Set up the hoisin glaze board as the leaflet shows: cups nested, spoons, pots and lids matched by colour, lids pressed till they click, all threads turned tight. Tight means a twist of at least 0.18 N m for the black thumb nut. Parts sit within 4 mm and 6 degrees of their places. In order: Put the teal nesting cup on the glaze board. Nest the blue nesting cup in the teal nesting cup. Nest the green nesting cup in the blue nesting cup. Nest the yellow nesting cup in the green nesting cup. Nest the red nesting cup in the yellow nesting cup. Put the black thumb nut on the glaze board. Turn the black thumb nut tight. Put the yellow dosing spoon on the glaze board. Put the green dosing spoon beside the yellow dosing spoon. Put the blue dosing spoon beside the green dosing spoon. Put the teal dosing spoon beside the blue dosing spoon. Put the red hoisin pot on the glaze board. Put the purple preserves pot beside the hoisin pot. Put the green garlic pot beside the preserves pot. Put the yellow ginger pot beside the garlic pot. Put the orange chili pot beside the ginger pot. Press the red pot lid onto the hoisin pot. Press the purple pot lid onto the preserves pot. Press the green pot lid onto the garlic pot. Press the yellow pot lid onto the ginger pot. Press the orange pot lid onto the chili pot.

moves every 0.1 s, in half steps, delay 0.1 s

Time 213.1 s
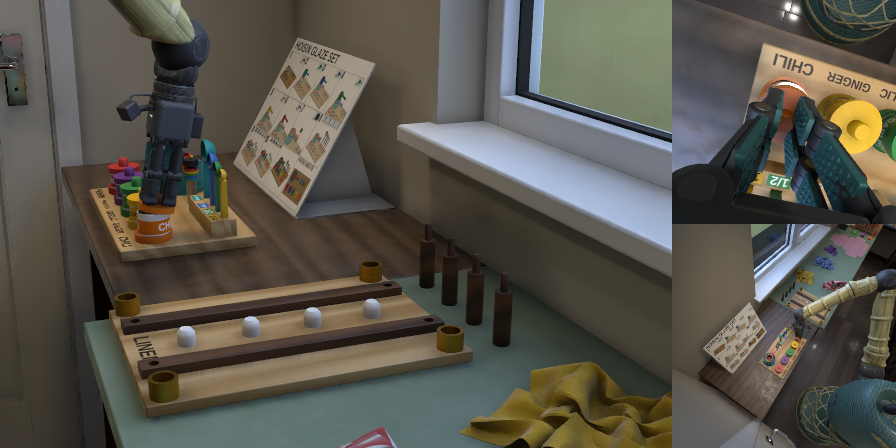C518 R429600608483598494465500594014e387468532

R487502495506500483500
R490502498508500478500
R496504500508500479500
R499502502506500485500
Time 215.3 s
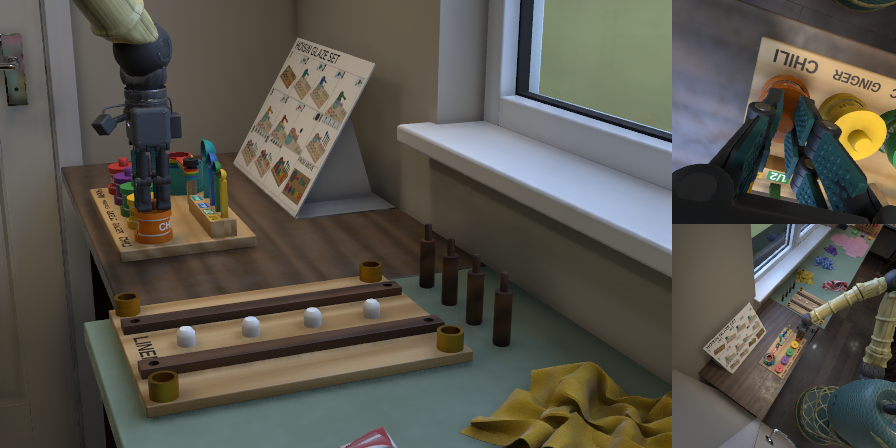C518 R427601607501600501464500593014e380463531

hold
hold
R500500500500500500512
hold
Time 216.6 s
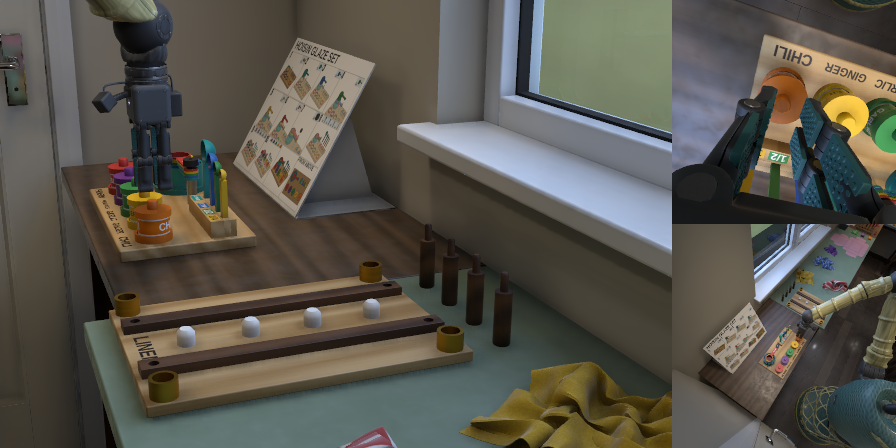C518 R429588609501600501465499594026e373461526

R521396540497500501540e479482509
R521402540497500501540e484484515
R520418533499500502540
R516438525500500500540
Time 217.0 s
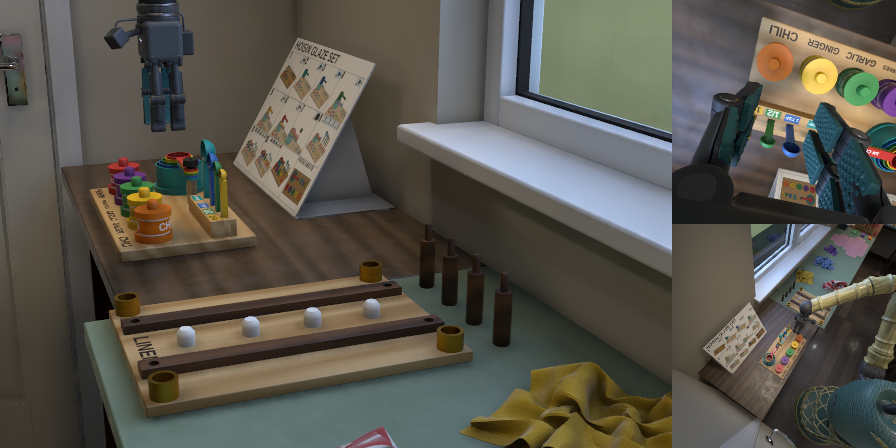C518 R433566617500600500464500593070e369457529

R511460517500500500534
R504478512
hold
hold
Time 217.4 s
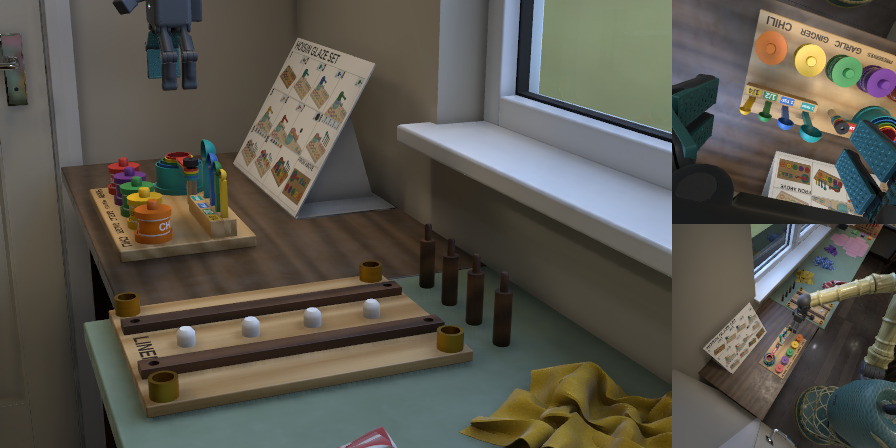C518 R435558620500600500465500594112e368456531

R500500500
hold
hold
hold
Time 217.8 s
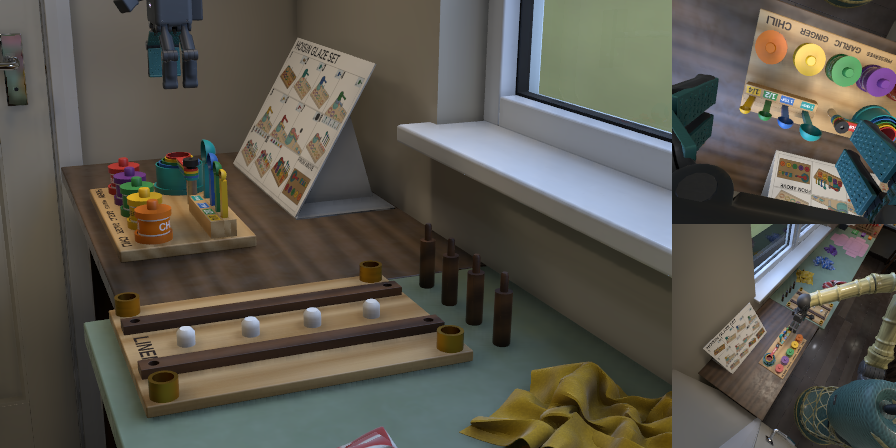C518 R435558620500600500465500594112e368456531

hold
hold
hold
hold
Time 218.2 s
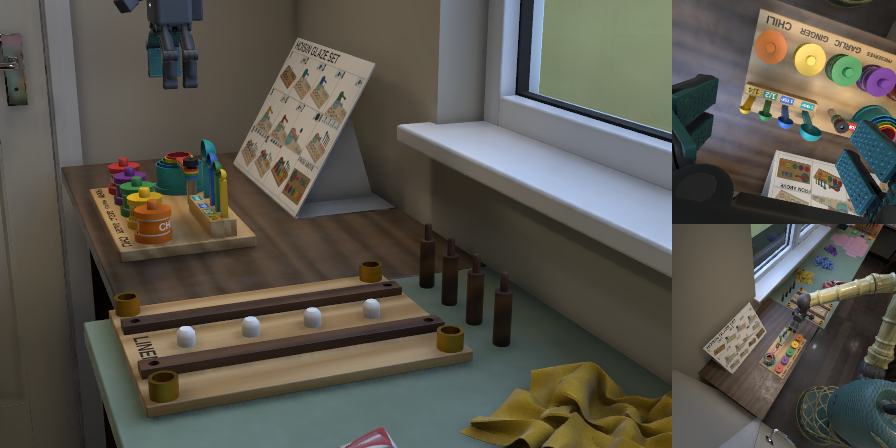C518 R435558620500600500465500594112e368456531

done
